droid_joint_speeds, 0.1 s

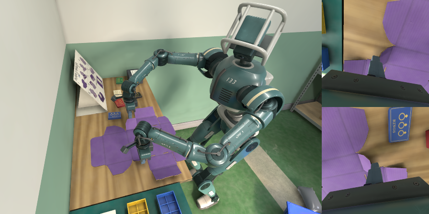R joints 91 25 -105 68 -83 76 -139, 571 -166 60, 0 0 -100, 0 -100 0, 0. L joints 67 22 -60 67 62 -99 37, 572 161 61, 0 1 -100, 0 -100 -1, 0. Torso joints 363. Base. Camera 697 683 832, -27 -73 -63, -95 30 6

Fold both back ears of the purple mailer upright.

[-0.27, 0.39, 0.17, 0.01, 0.16, -0.35, -0.43, 1.00, -0.30, 0.28, 0.27, -0.04, 0.25, 0.38, -0.37, 1.00, 0.001, 0.000, 0.000, 0.00]
